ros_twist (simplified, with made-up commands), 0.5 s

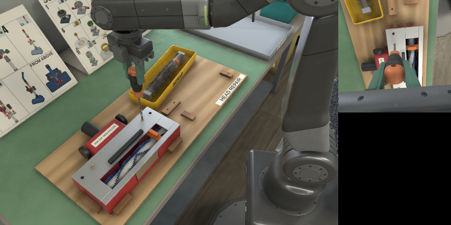R 519 -106 1121, 0 0 -100, -89 45 0, 31. Base. Camera 306 434 1600, 15 -66 -74, -98 -19 -3

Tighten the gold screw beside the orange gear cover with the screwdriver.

twist: {linear: {x: -0.003, y: 0.002, z: -0.016}, angular: {x: -0.01, y: 0.00, z: 1.29}}
gripper: {position: 0.022}
cmd_vel: {linear: {x: 0.000, y: 0.000}, angular: {z: 0.000}}
